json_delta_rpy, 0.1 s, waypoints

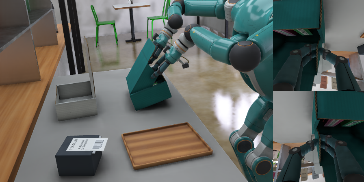R 563 -122 152, 68 18 -71, -19 98 6, 0, tips 0 -8 144, 12 8 147, -12 7 146. L 563 113 152, 68 -17 -71, 19 98 -5, 0, tips 0 8 144, 12 -8 147, -12 -7 146. Base. Camera 731 1331 550, -7 -93 -35, -99 10 -8

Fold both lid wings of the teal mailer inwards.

{"right": {"position": {"x": -0.8, "y": -0.7, "z": -0.8}, "rotation": {"roll": -0.4, "pitch": -0.1, "yaw": -0.3}, "grip": 0.01, "thumb": {"thumb_x": 0.0, "thumb_y": -0.7, "thumb_z": -0.2}, "index": {"index_x": 0.0, "index_y": 0.6, "index_z": -0.1}, "middle": {"middle_x": 0.0, "middle_y": 0.6, "middle_z": -0.3}}, "left": {"position": {"x": -0.5, "y": 0.1, "z": 0.1}, "rotation": {"roll": -0.1, "pitch": -0.2, "yaw": 0.0}, "thumb": {"thumb_x": 0.0, "thumb_y": 0.7, "thumb_z": -0.1}, "index": {"index_x": 0.0, "index_y": -0.5, "index_z": 0.0}, "middle": {"middle_x": 0.0, "middle_y": -0.7, "middle_z": -0.2}}, "base": {"forward": -0.1, "left": -0.4, "turn_left": 0.0}}
